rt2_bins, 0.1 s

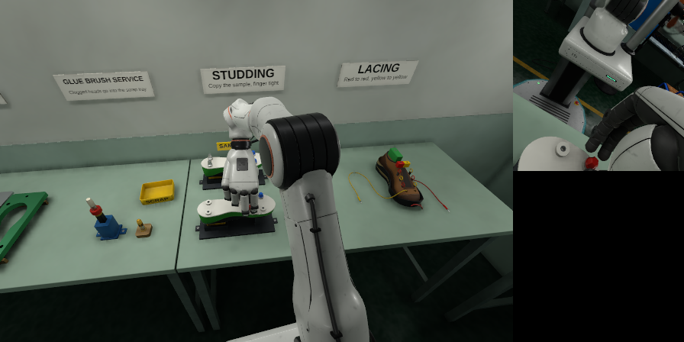R 537 45 146, 1 1 -100, -98 18 0, 22, tips 22 45 177, 34 88 178, 9 88 178, -14 58 91, -31 56 82. Base. Camera 24 138 761, 73 -17 -67, -22 -97 0

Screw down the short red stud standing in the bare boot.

0 128 128 128 127 128 169 215 128 128 128 128 128 128 128 128 128 128 128 129 128 128 128 128 128 128
